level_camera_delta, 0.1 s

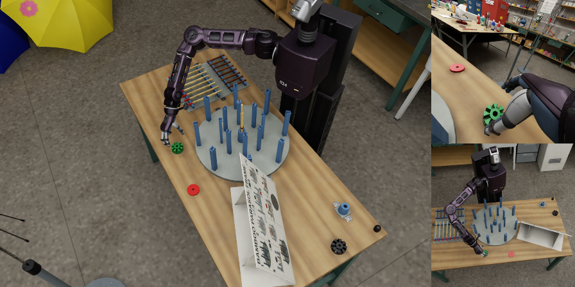R -254 1244 935, 30 91 -29, -70 0 -72, 75, tips 13 -5 104, 20 83 105, 5 83 105, -9 34 56, -18 33 50. Base. Camera 1310, -5 81 59, 100 6 0

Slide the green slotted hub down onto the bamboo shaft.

R500509499500500500497t500504501i500499500m500499500r500500500l500500500 B500500500
